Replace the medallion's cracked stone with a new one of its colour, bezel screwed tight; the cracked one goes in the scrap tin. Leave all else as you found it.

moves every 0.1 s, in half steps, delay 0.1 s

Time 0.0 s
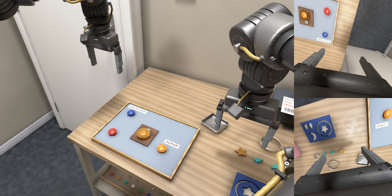C538 R555610346500600500415500553110e557535285 L457595416500600500415500553110e403524387

hold
L503502494500510500500
L508504489500526500500e503482486
L511506486500536500500e504470478
L509504481500538500496e502472480
L509506481500538500500e503484486
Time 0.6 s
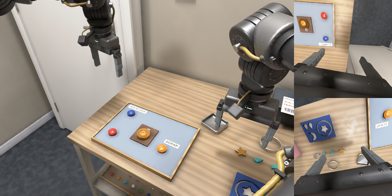C538 R555610346500600500415500553110e557535285 L459596413500600500428500569106e403521385

L509508483500538500500
L511508484500540500500
L511506484500540500500
L511506484500538500500
L511508484500538500497
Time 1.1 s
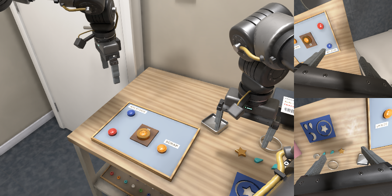C538 R555610346500600500415500553110e557535285 L462598409500600500458500591106e404518382

L511508484500538500500
L511508486500538500500
L511508486500538500500
L509506483500538500497
L511506482498538498500
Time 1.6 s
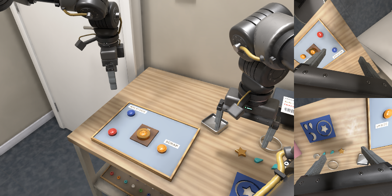C538 R555610346500600500415500553110e557535285 L465600404499600500497500600100e406517380

L511508484498538498500
L509508483500538500500
L511506484500538500500
L511506484500538500500
L509506483500538500496
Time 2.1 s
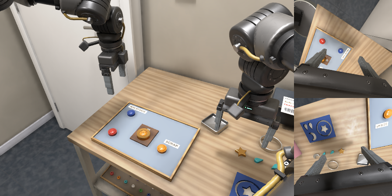C538 R555610346500600500415500553110e557535285 L468602400500600500529500596100e408517379

L509508483500538500500
L511508484500538500500
L509508483500538500500
L509508483500538500500
L509508483500538500500e508504499
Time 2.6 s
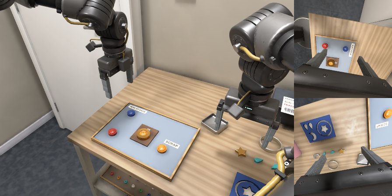C538 R555610346500600500415500553110e557535285 L471604395500600500562500579096e410516377

L511508486500538500497
L511508486500538500500
L513506484500536500500
L513506484500536498500
L511506484500538500497e508508501
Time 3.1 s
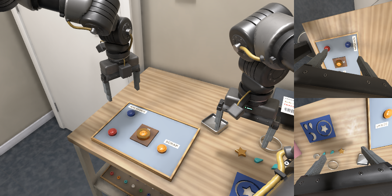C538 R555610346500600500415500553110e557535285 L474606391500600500585500552093e413516376

L511506484500540500500
L511508484500538500500
L511508482500538500500
L511508484500538500500
L511506484500538500500
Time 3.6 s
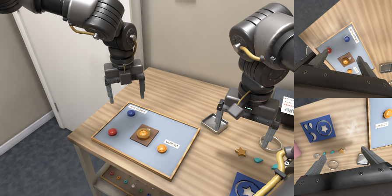C538 R555610346500600500415500553110e557535285 L477608387500600500598500517090e416517374

L511506482500538500496
L511506482500538498500
L511508484500538498500
L509508483500538500500
L509508483500538500500
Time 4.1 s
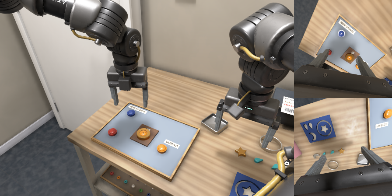C538 R555610346500600500415500553110e557535285 L480611382500600500597500477086e420516371

L508504489500528500500
hold
L500500500
hold
L498500500500500500497
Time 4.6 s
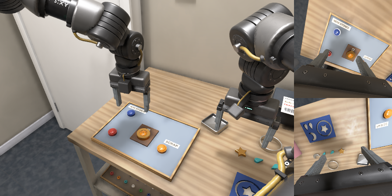C538 R555610346500600500415500553110e557535285 L481611380500600500594500465086e421516370

L500502498500510500497
L503504496500526500500e501508506
L503506494500536500500
L503506494500538500500
L503504494500538500500
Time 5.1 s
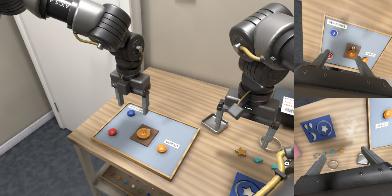C538 R555610346500600500415500553110e557535285 L482613379500600500583500444083e422517370

L503504494500538500500
L503504494500538500497e504504501
L503506494500538500500
L503506496500540500500e504506503
L503506496500538500500
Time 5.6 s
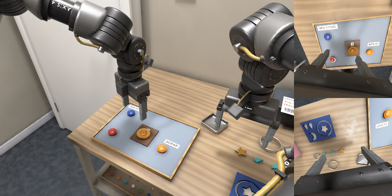C538 R555610346500600500415500553110e557535285 L483614378500600500560500420080e423517369

L503506494500538500500
L503506494500538500500e504506501
L503504494500538500500
L503506494500538500497e504506503
L503506494500538500500
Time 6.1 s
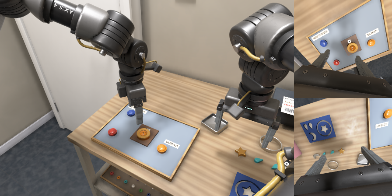C538 R555610346500600500415500553110e557535285 L484616376500600500524500403080e424519369

L503506496500538500500e504506503
L503506496500540500500
L503506494500538500500
L503504494500538500500e504504501
L503504494500538500500
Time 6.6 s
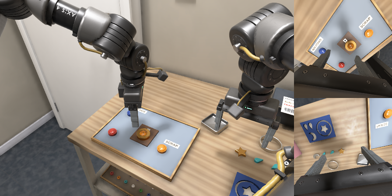C538 R555610346500600500415500553110e557535285 L484617375500600500491500400077e425519369

L505506495498538500497e504506503
L503506494500538500500e503510505
L503506494500538500500
L503506494500538500500
L503504496500538500500e504502499
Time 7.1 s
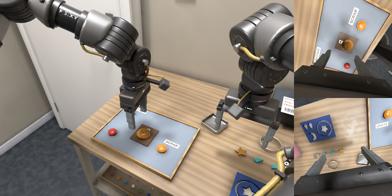C538 R555610346500600500415500553110e557535285 L486619374500600500453500412074e426521369

L503506496500538500500
L503506496500538500497e504506503
L503506494500538500500
L503506494500538500500
L503506494500538500500e504506501
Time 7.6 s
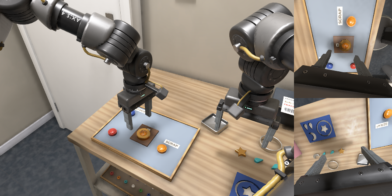C538 R555610346500600500415500553110e557535285 L486621373500600500424500435071e428522369

L503504494500538500500
L501504496500538500500e502504502
L501504496500538500500
L503506494500538500497e504506501
L503506494500538500500
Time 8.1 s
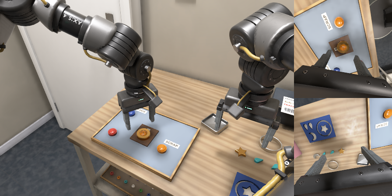C538 R555610346500600500415500553110e557535285 L487622371500600500407500463071e428523369

L503506496500538500496e504506501
L503506496500538500500
L503506494500538500500
L503506494500538500500
L503506494500538500500
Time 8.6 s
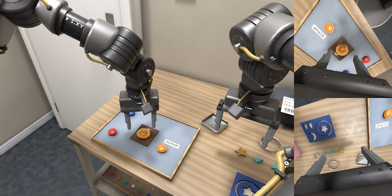C538 R555610346500600500415500553110e557535285 L488623370500600500400500499067e430524368

L503506494500538500500
L503506494500538500497
L503504496500528500500
L502500498500512500500
hold
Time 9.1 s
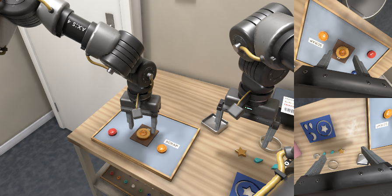C538 R555610346500600500415500553110e557535285 L489625369500600500404500529064e431523366

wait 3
L498502500500502500500
L500506500
L500510500500504500500
L500512500500506500496
L500514500500506500500
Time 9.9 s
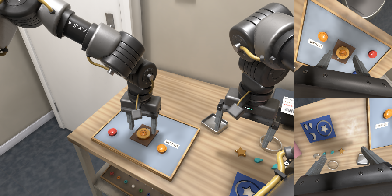C538 R555610346500600500415500553110e557535285 L489626369500600500405500531064e432524366

L500516498500506500495
L500518498500506500500
L498516500500506500500
L498512502
L500508500500502500500
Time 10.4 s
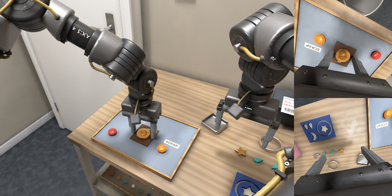C538 R555610346500600500415500553110e557535285 L489631369500600500407500537059e433526366

hold
L500500500
L500500500500500498460
L500500500500500498460
L498498500500500500460
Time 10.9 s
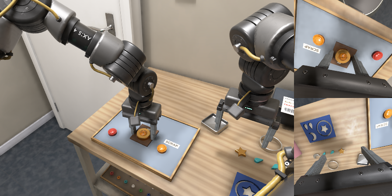C538 R555610346500600500415500553110e557535285 L489632369500600500407500538058e434527366

L498498500500500500460
L498500500500500500490
L498500500500500500490
L500500500500500502490
hold
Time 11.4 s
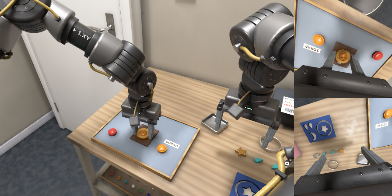C538 R555610346500600500415500553110e557535285 L489632369500600500407500538044e434527366

L500500500500500500500
hold
hold
hold
hold
L498498500500488500500
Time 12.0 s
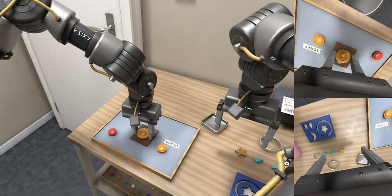C538 R555610346500600500415500553110e557535285 L489632369500600500407500538044e434527366

L498498500500474500500
L500498500500468500500
L500500502500468500500
L500500502500470500500e495516517
L500500502500470500500
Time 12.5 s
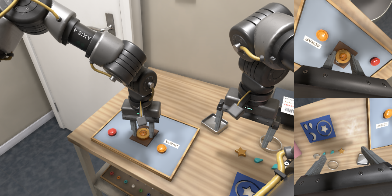C538 R555610346500600500415500553110e557535285 L489632369500600500401500515044e433528368

L500500500500482500500e495514515
L500500500500494500500
hold
hold
L500500500500468500500
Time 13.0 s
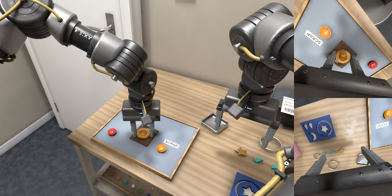C538 R555610346500600500415500553110e557535285 L489632369500600500400500504044e433531371

L500498500500438500500
L500498500500428498500
L500500500500426498500
L500500500500426500500
L500500500500428500500
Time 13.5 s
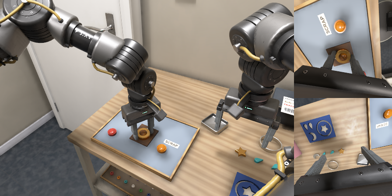C538 R555610346500600500415500553110e557535285 L489631369500600500418500443044e432535375

L500500500500428500500
L500500500500426500500
L500500500500426500500
L500500500500428500500
L500500500500428500500
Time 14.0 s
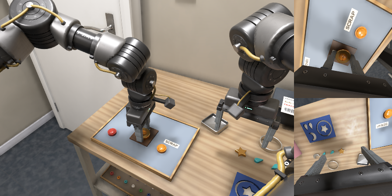C538 R555610346500600500415500553110e557535285 L489631369500600500467500406044e431539377

L500500500500426500500
L500500500500426500500
L502500500500426500500e499508504
L502500500500426500500e498494498
L500498500500426500500
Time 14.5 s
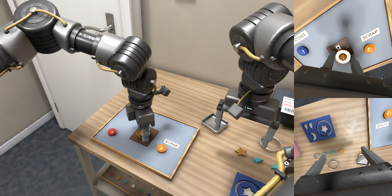C538 R555610346500600500415500553110e557535285 L489631369500600500542500409044e431543379

L500498500500428500500e500498500
L500500500500428500500e500494498
L500500500502426500500
L500500500502432500500e500506502
L500500500500458500500
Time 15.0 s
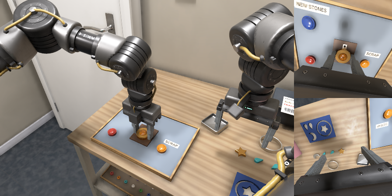C538 R555610346500600500415500553110e557535285 L489631369500600500587500451044e431543379

hold
L500500500500498500500
hold
L500500500500494500500
L500500500500466500500e500496498
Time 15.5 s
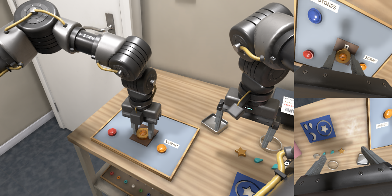C538 R555610346500600500415500553110e557535285 L489631369500600500593500463044e431543379

L500500500500434500500e501492496
L500500500500420500500
L500500500500418500500e500500500
L500500500500418500500
L500500500500418500500e500496498
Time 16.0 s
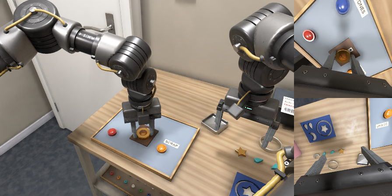C538 R555610346500600500415500553110e557535285 L489631369500600500595500532044e431543379

L500500500500418500500e498494498
L500500500500420500500
L500500500500418500500e500498500
L500500500500418500500
L500500500500418500500e500496498
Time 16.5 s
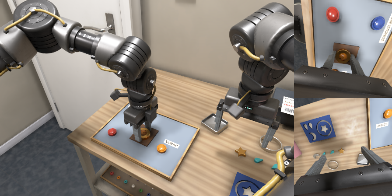C538 R555610346500600500415500553110e557535285 L489631369500600500545500589044e431543379

L500500500500418500500
L500498500500418500500e500500500
L500498500500420500500e500496498
L500498500500418500500
L500500498500418500500e499512506
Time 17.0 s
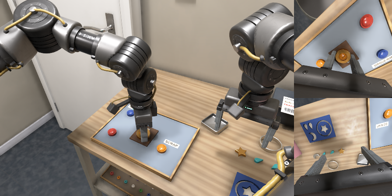C538 R555610346500600500415500553110e557535285 L489631369500600500477500597044e431543379

L500500500500418500500
L500500498500424500500e498498500
L500500498500452500500
hold
hold
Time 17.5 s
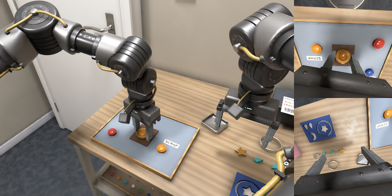C538 R555610346500600500415500553110e557535285 L489631369500600500426500567044e431544380

hold
L500498500
L500496500
hold
hold
L500498500
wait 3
L500500500
L500502500
L500502500500500498514
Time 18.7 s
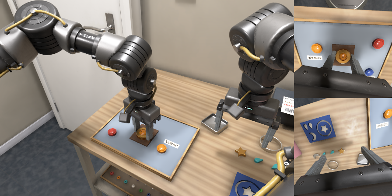C538 R555610346500600500415500553110e557535285 L489631369500600500426500567044e431544380

L500502500500500500512
hold
hold
L498500498500506500500
L498500500500542500500e499486496
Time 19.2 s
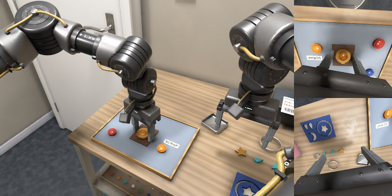C538 R555610346500600500415500553110e557535285 L489631369500600500426500567056e431544380

L500500500500582500500
L500498500500600500500
L500500498500602500500e501474486
L500500500500602500500
L500498500500604500500
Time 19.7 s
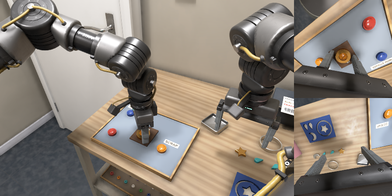C538 R555611346500600500415500553110e557535285 L489632369500600500497500600056e432538376

L500498500500604500500e499474486
L498500500500604500500
L498500500500602500500
L500498500500602500500e504476480
L500500500500602500500e502486488
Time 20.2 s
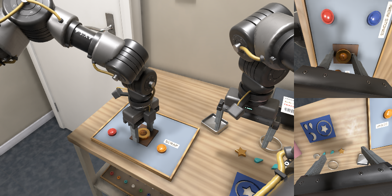C538 R555610346500600500415500553110e557535285 L489631369500600500575500566056e432533373

L500500500500602500500e498498500
L500500500498602500500
L500500502500602500500e500502502
L498500500500602500500
L500500500500604500500e500500500
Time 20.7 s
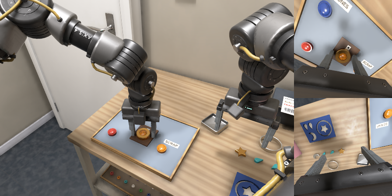C538 R555610346500600500415500553110e557535285 L489631369500600500594500466056e432531371

L500498498500604500500e499504504
L500498500500602500500
L500500500500602500500e498498500
L500500500500604500500e498502502
L500500500500602500500e498500502
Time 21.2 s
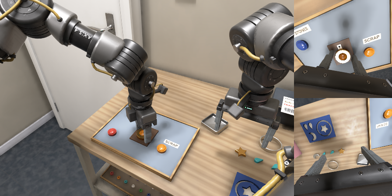C538 R555610346500600500415500553110e557535285 L489631368500600500533500406056e432531371

L500500500500602500500e500500502
L500500500500604500500
L500500500500602500500e498500502
L498500500500602500500
L498500502500604500500e498500502
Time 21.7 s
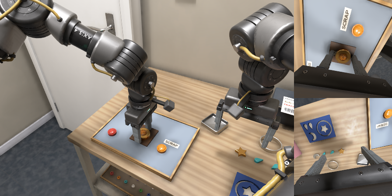C538 R555610346500600500415500553110e557535285 L489631368500600500441500419056e432531371

L500498500500604500500e499504504
L500498500500602500500
L500500500500604500500
L500500500500596500500
L500500500500560500500
